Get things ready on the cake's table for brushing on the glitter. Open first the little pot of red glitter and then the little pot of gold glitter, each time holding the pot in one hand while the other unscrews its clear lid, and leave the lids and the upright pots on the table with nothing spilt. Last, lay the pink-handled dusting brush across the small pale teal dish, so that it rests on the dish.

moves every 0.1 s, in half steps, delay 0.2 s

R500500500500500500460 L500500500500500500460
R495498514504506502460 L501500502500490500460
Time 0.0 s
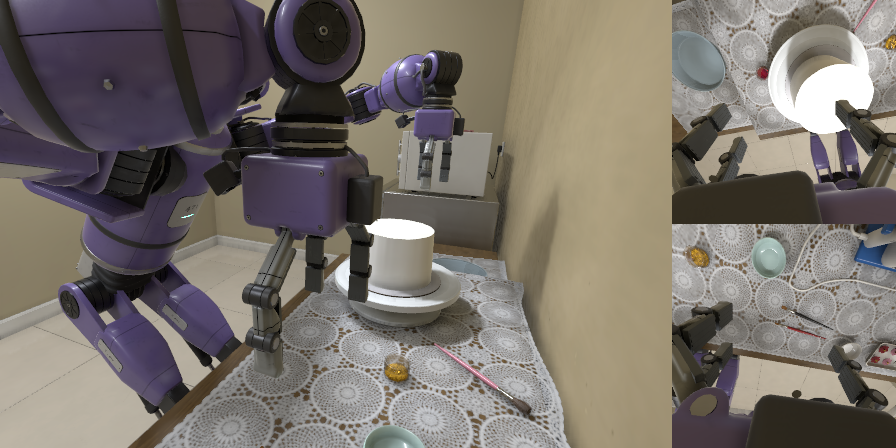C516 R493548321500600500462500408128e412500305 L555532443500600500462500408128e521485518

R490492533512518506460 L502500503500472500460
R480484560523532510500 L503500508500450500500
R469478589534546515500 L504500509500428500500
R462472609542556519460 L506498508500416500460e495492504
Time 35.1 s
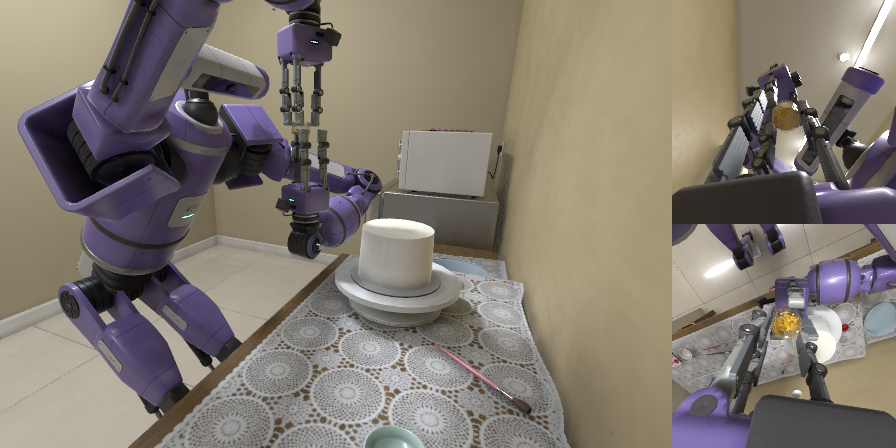C516 R483496438500600500584500555039e464454358 L483508444500400500430500572039e524547513

R505500506500440500500 L502500496501524502500e493514508
R504500509500422500500 L502500496501534502500
R504500512500408500500 L504500495501538502500e497506502
R501500512500400500500 L505500494501538502500e494512505
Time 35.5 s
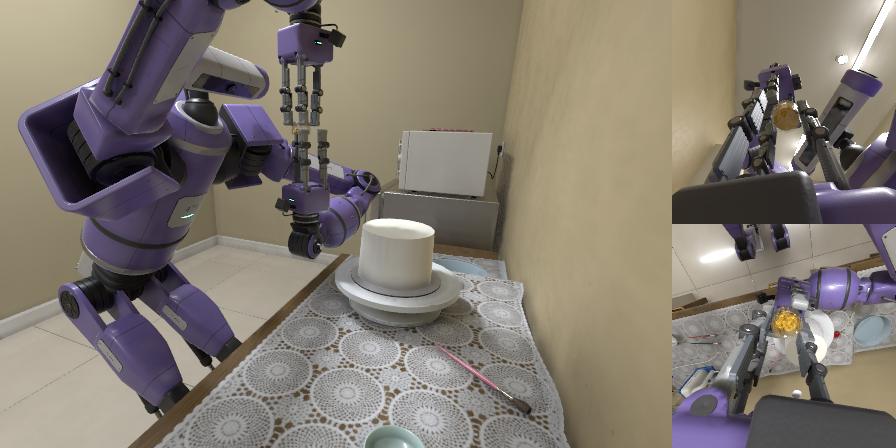C516 R484496438500600499570500572039e467456359 L483508443500400501435501576039e523548514

R500500513500400500500 L504500495502536503500
R497500512500402500500 L505500496502534503500
R496500511500402500500e519518515 L505500496502534503500
R494500509498402501500e511508512 L505500496502536503500e500502500
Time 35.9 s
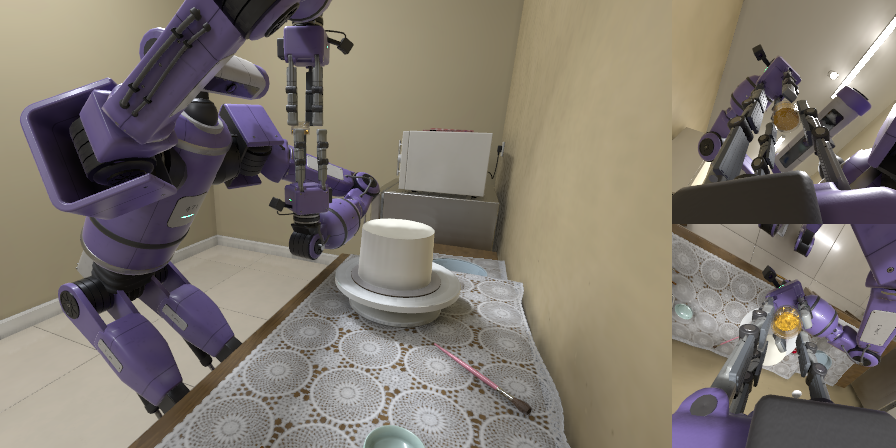C516 R485496441501600500504500600039e475463362 L484508443499400501458502591039e523549514

R490498507498402501500e504500509 L504500495502536503500e494512505
R489500506497402500500e504500509 L503500498502534503500
R488500504497402500500e503500508 L503500498502534503500
R488500501497402500500e499496506 L503500498500536503500
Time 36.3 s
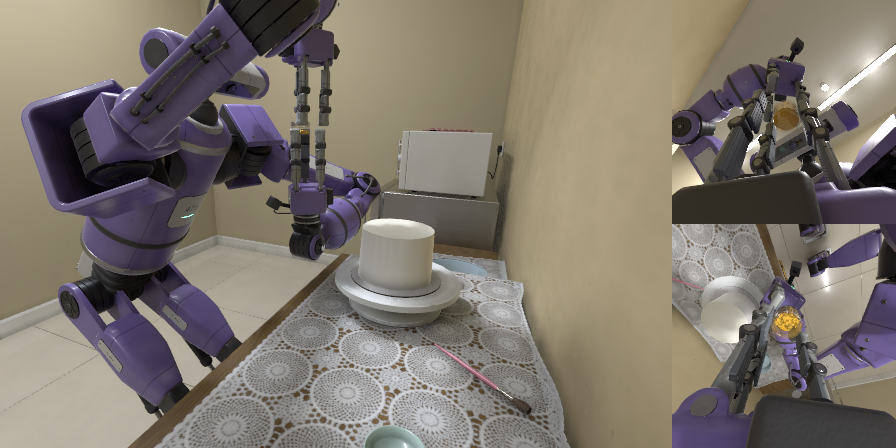C516 R484496443500600501435499576039e479466365 L484508441499400501484501599039e523550513

R487500500497402500500e498494504 L503500498500536503500e499506498
R488498497497402500500e497494502 L502498499500536503500e494514505
R488498497499402498500e497496500 L500500500500536503500
R490500493499402498500e498498497 L499500498500536503500
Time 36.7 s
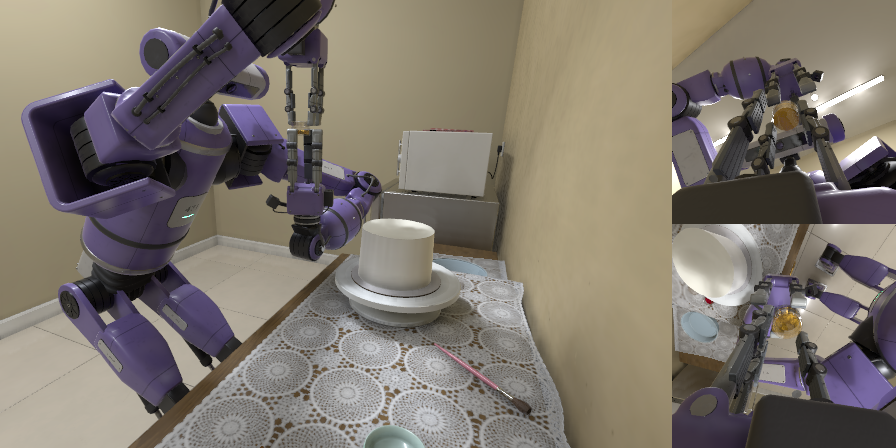C516 R482496445500600502401500511039e479466366 L484508440499400500510500599039e524549512

R491500492499404498500e495496494 L499500498500536503500
R493500490499404498500e496498495 L499498498498536501500
R494498489498402497500e498500494 L497498500498536501500e499506496
R496500488500402497500e497500492 L496498498498536501500e492518503
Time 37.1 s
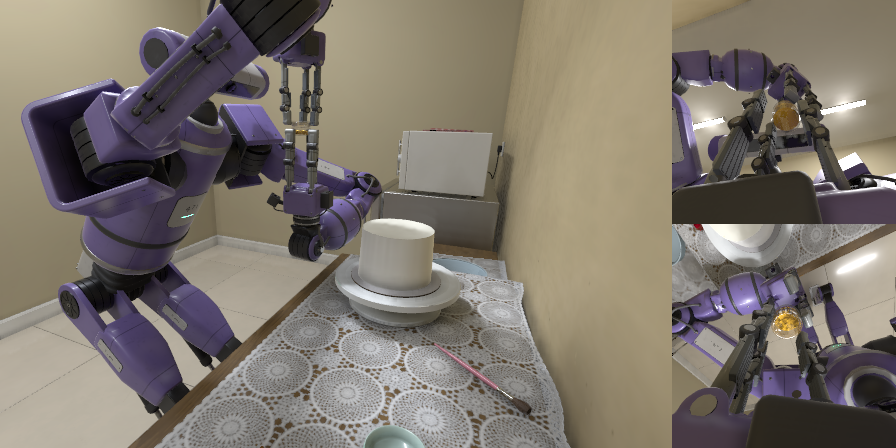C516 R479496444499600501420500440039e479466365 L484508440500400499536500593039e524549511

R499500488500402497500e493498488 L496500498500534500500
R500500487500402497500e492496489 L496500498500534500500
R503500488500402497500e494500489 L495498496498536501500
R506498488500402497500e498502494 L495498496497536500500
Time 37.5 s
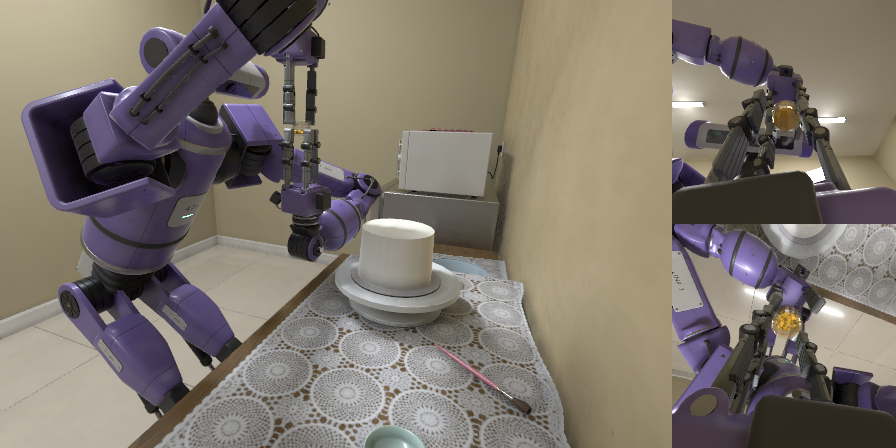C516 R477496442499600500482500402039e478466364 L484508439500400499559500580039e524550511

R508500491502404499500e496498491 L495498496499534498500e501504494
R510500493502406499500e494498489 L495500496499534498500e494514502
R508500494502422499500e497500492 L493500498499528498500
R508500497502446499500e503506498 L495500496502520499500
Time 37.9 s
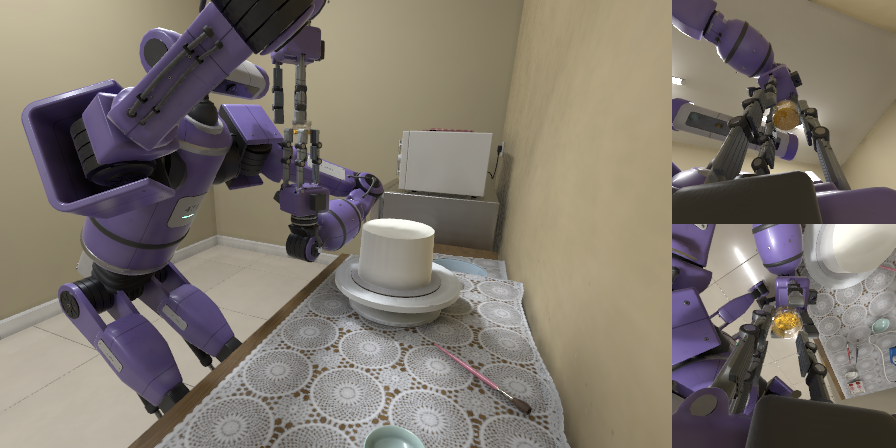C516 R478495439499600499554500416039e477466362 L483508439501400500579501562039e524549509

R504496499502472499500
R504492502
R502490503
R502488503
